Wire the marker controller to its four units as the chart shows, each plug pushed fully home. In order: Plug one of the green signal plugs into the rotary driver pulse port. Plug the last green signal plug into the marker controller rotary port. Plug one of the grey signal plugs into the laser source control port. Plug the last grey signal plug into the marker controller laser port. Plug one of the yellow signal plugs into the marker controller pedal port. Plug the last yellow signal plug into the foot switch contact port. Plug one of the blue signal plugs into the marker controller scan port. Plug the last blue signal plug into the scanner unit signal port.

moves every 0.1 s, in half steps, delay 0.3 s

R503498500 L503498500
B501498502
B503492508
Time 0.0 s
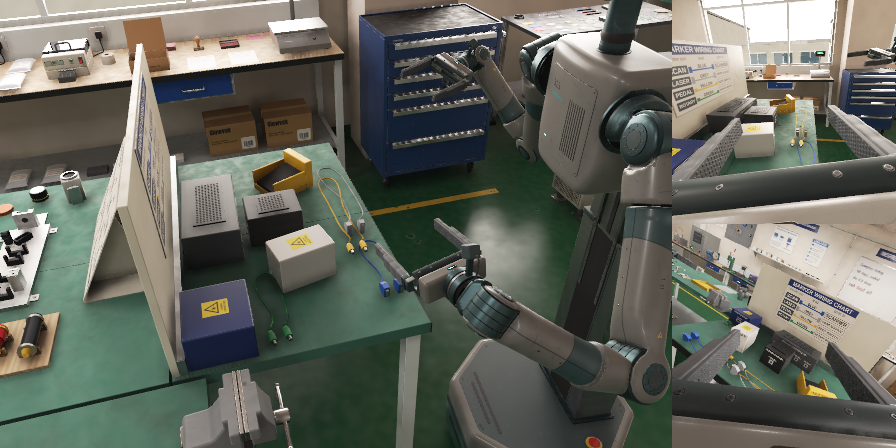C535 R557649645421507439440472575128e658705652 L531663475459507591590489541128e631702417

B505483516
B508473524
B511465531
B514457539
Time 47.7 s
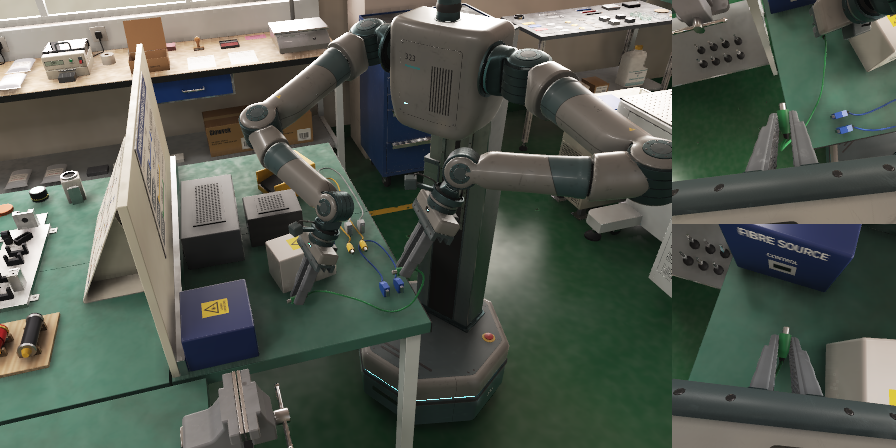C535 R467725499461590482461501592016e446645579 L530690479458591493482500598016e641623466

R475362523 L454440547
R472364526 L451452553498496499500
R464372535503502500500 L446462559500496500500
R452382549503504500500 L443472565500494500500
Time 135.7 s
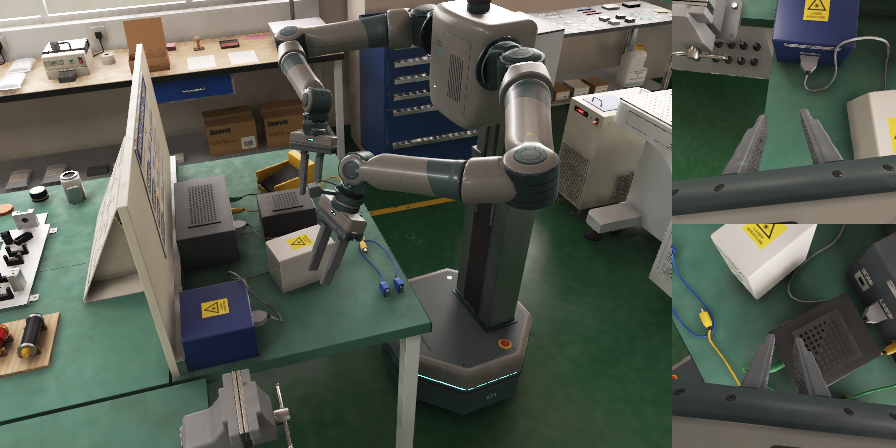C535 R476706583487592464406500534028e462628690 L483698485463591479450500587049e587626469

R624512465497452500500e507514432
R603534468497454500500
R570564471498458499500
R538584478498466499500
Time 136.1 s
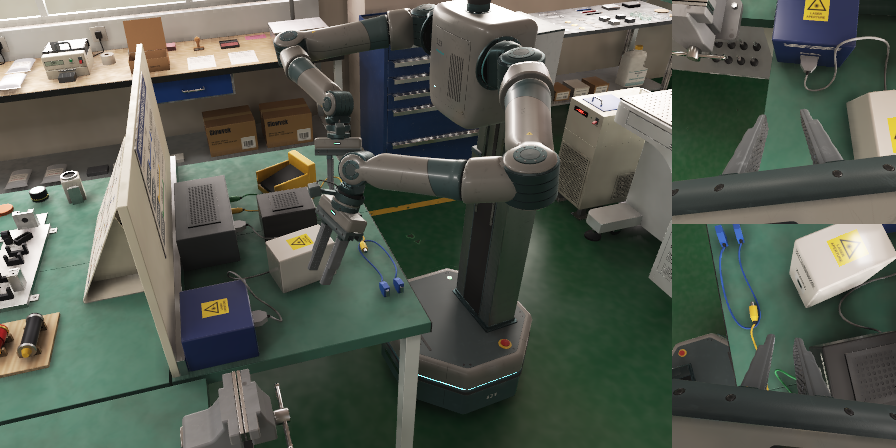C535 R498707577498592460400500505028e462629680 L483698485463591479450500587049e587626469

R517578483
R508556491
R504528495
hold
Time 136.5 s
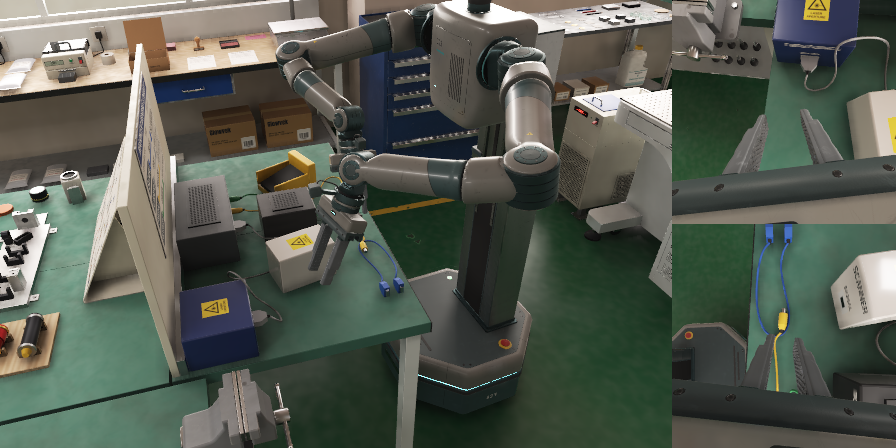C535 R509717572508592461402500482028e464635672 L483698485463591479450500587049e587626469

hold
hold
hold
R505508488502500501500e503496476
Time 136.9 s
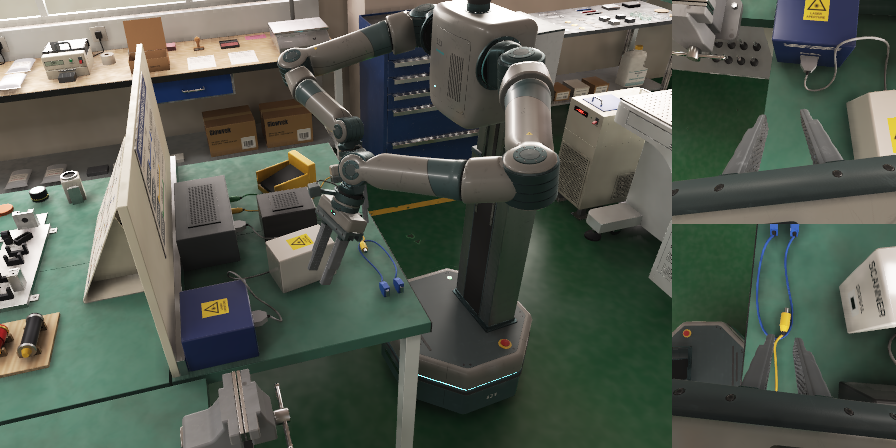C535 R510723571509591460402501480028e465640670 L483698485463591479450500587049e587626469

R509518471504498501500e509502450
R512528452507498504500
R513536445509498502500
R511542454
R509546468
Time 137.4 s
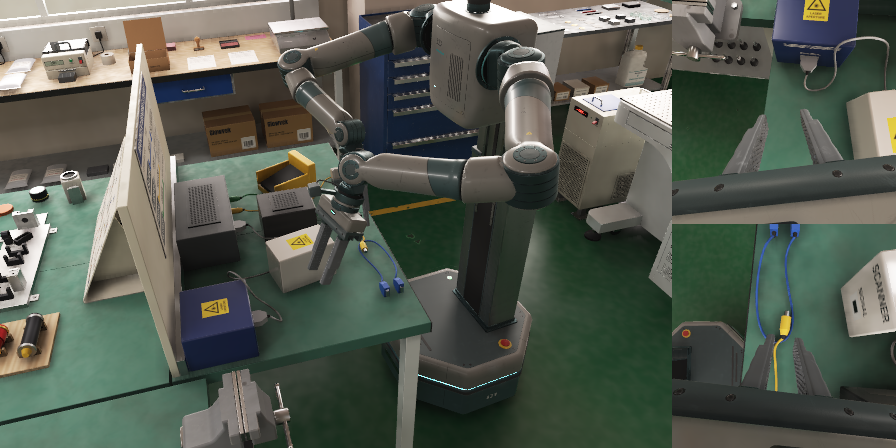C535 R510725568508592462402500479028e466640667 L483698485463591478450501587049e587626469

R505542486
R503534497
R502522501
hold
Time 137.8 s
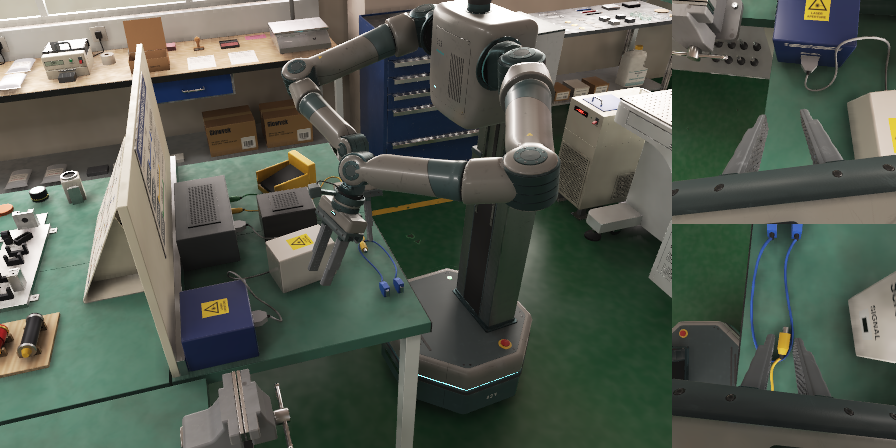C535 R512732560508593465402501479028e469644657 L483698485463591479450500587049e587626469

R502502501
hold
R502498504502500501472
hold
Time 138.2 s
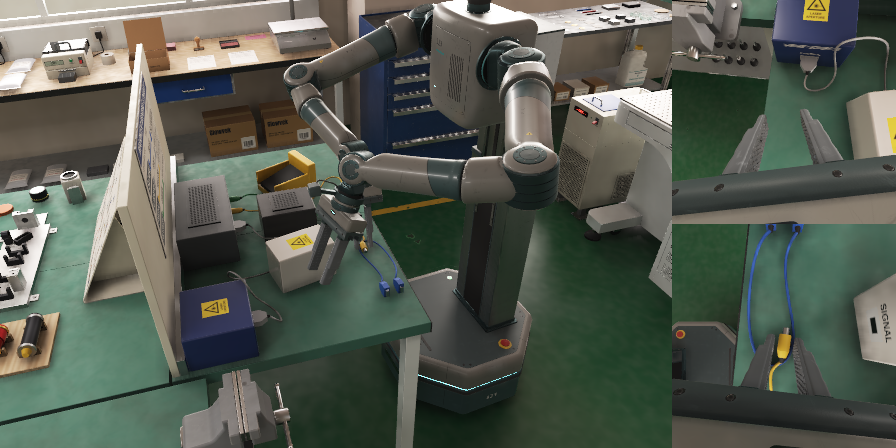C535 R512736560508593465402500479028e471648656 L483698485463591479450500587049e587626469

hold
R502498501
hold
hold
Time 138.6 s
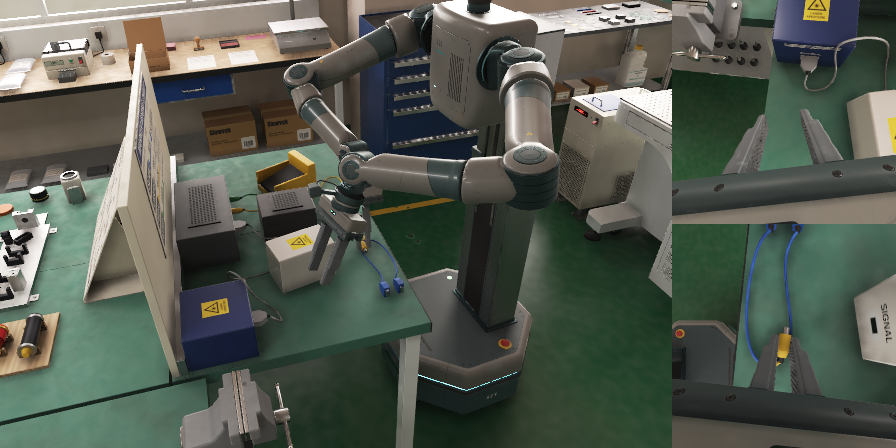C535 R512736560508593465402500479016e471648656 L483698485463591479450500587049e587626469

R500482503
R499466504e490474505
R494444510e485460511
R488434516e483452517
R486438519e483454520
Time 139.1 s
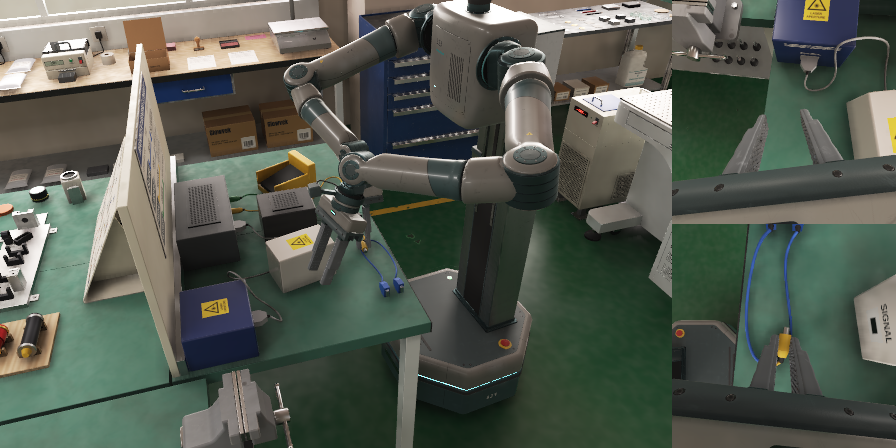C535 R512735560507594466402500479016e471647655 L483698485463591479450500587049e587626469

R487448518e486462519
R494468513e491476513
hold
hold
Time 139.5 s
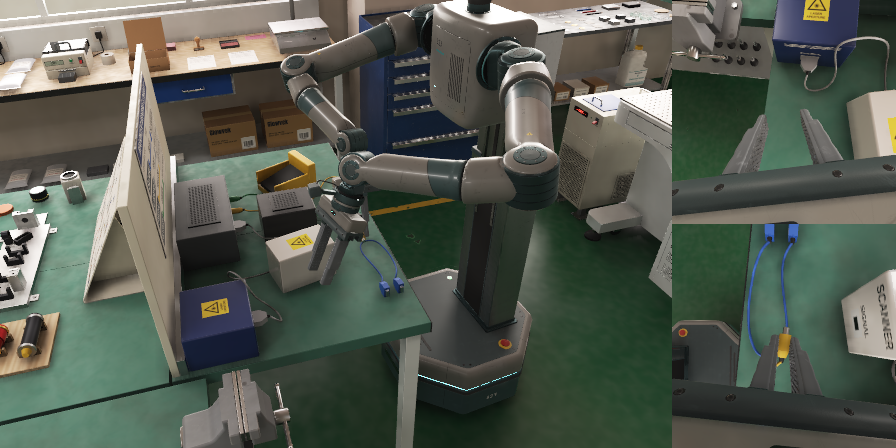C535 R510726561507593465402500479016e468640658 L483698485463591479450500587049e587626469

hold
R500498503
hold
R492494512499506502500
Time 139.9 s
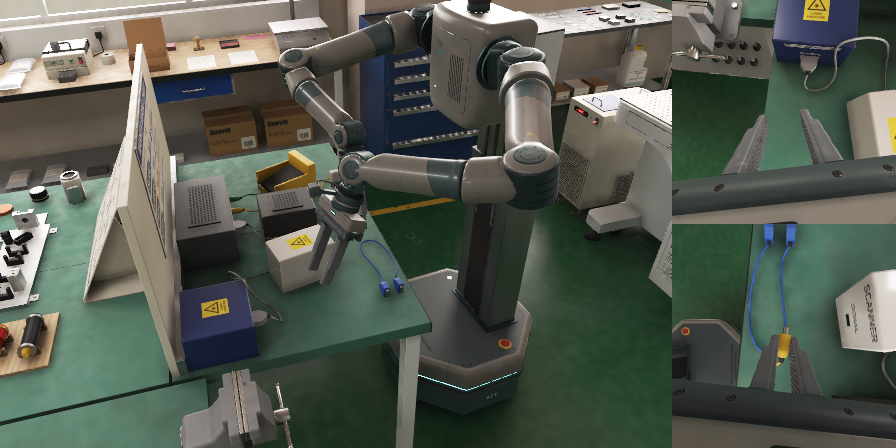C535 R509722563508594465402500479016e467637659 L483698485463591479450500587049e587626469

R479486527499514502500
R459474550500524500500
R442462572498534499500
R429456587500542500500e481472595
R423454595500548500500e484472603
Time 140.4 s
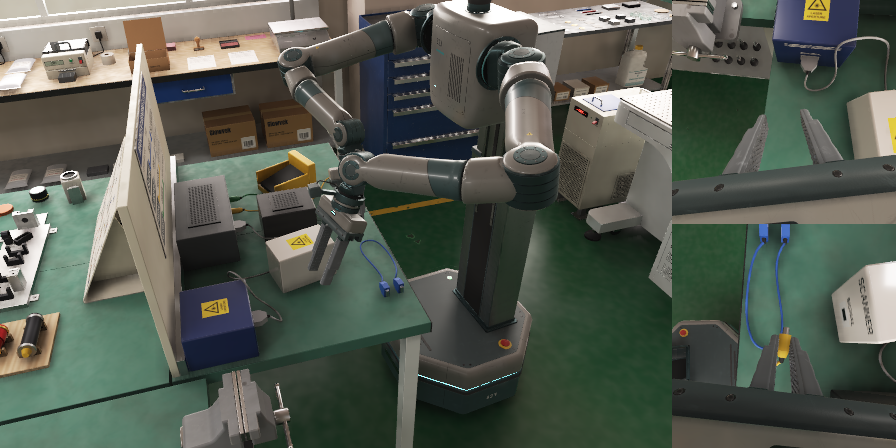C535 R507721565505593465401499483016e466637661 L483698485463591479450500587049e587626469

R421452596500550500500e490470600
R421452596501550498500e493466603
R420450598500548500500
R420452598502548501500
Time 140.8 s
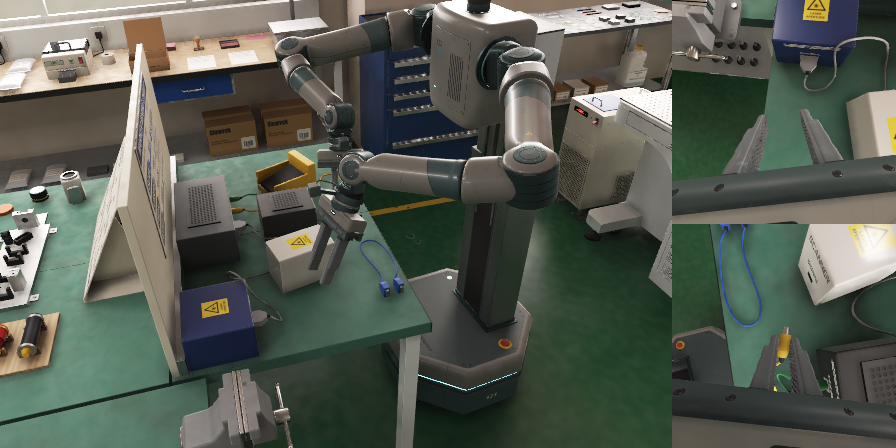C535 R495714579497593464400500507016e463633676 L483698485463591479450500587049e587626469

R420452600502548501500
R422452599502550501500e510470591
R422452599501550498500e513466594
R422452599501550498500e517464584
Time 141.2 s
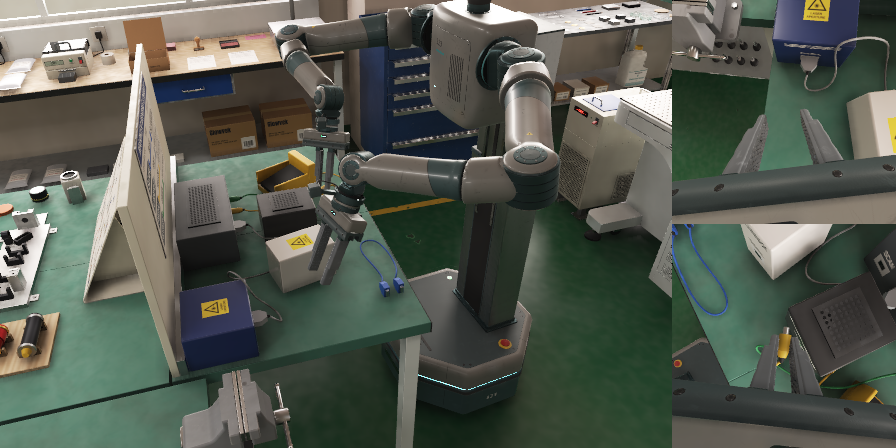C535 R482706594487593466406500535016e463628694 L483698485463591479450500587049e587626469

R422452599500548500500e521468582
R423452597502548501500e522472578
R432458587502542501500e520472568
R445466572502534501500
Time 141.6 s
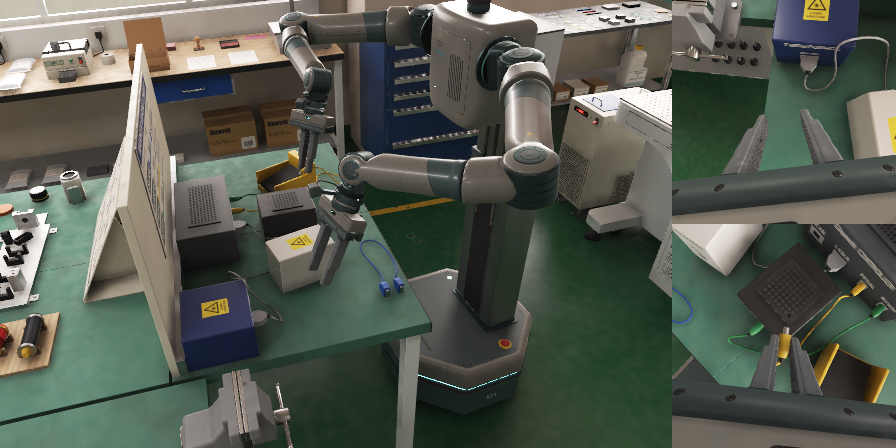C535 R468698610479593471420501561016e465623710 L483698485463591479450500587049e587626469

R466478548500522500500
R480486525502512501500
R494494510
hold
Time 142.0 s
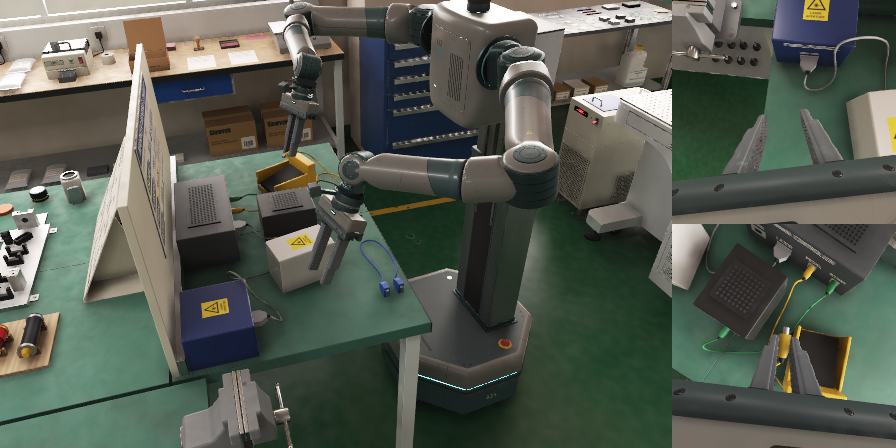C535 R457692624473593477437500577016e468618723 L483698485463591479450500587049e587626469

hold
hold
hold
B496500500
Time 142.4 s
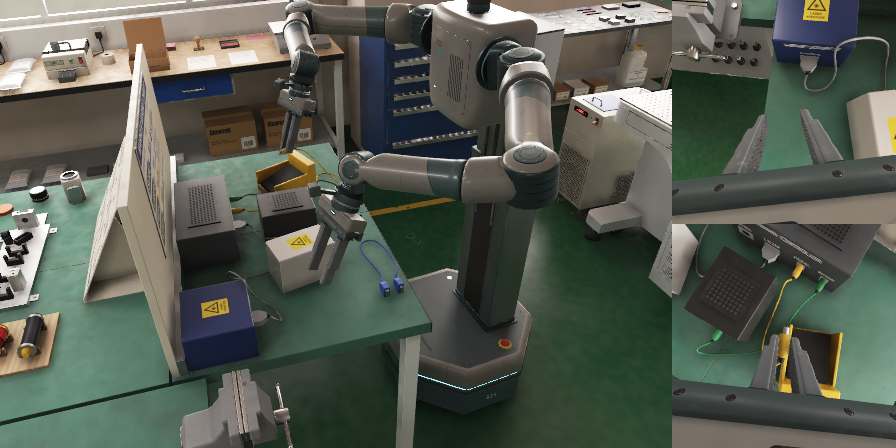C535 R455691626471594479439499580016e469617725 L483698485463591479450500587049e587626469

B485502500
B469503501
B455505502
B446506503
R510492504499500502500 B444506502
